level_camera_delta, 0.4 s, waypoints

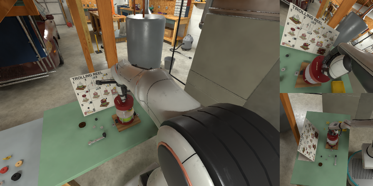R -102 499 562, 0 100 1, -11 -1 99, 13, tips 21 49 177, 33 84 178, 9 84 178, -14 61 79, -31 60 72. Base. Camera 722, 0 63 77, 100 0 0

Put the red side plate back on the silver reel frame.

R500508500499500500487t502519494i498492497m499489495r500500500l501500500 B500500500
